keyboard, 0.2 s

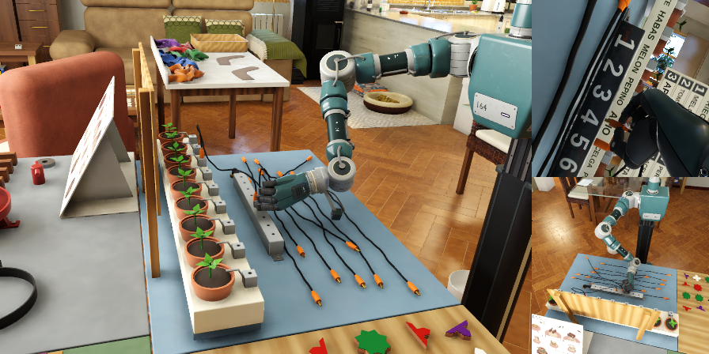R 3 546 1035, -83 31 47, -48 3 -88, 0, tips 19 35 106, 18 56 108, 7 46 62, -10 43 55, -22 42 50. Base. Camera 1414, 2 42 91, 100 -5 0

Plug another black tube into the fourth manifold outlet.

> x1 thumb 0 1 0 index 1 -2 -3 middle 0 -1 1
